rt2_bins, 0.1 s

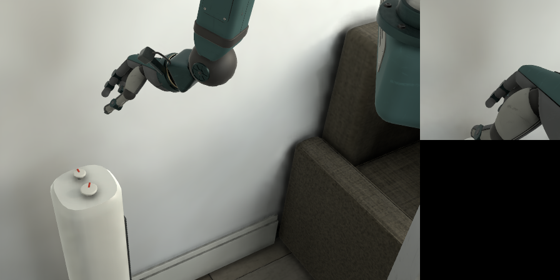R 209 616 959, -35 64 -68, 87 48 0, 20, tips 15 22 124, 15 71 125, 6 43 74. Camera -508 258 1531, 75 17 -64, 26 -97 4

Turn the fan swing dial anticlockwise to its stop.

0 128 128 118 128 128 128 201 128 128 128 128 128 128 128 128 128
